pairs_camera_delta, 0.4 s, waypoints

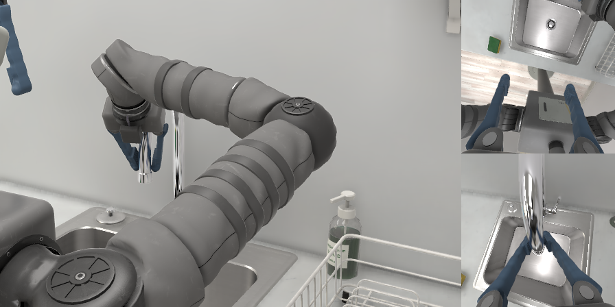R -158 14 1280, 4 58 81, 99 5 -9, 19. L -361 -106 999, -2 95 32, 92 14 -36, 124. Camera 677, 2 -94 -33

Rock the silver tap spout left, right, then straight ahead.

R: position x=+55 y=+5 z=-12 rotation rx=-0.6 ry=-1.8 rz=-0.8 grip=-2 | L: position x=+0 y=+0 z=-1 rotation rx=+0.1 ry=+0.0 rz=+0.1
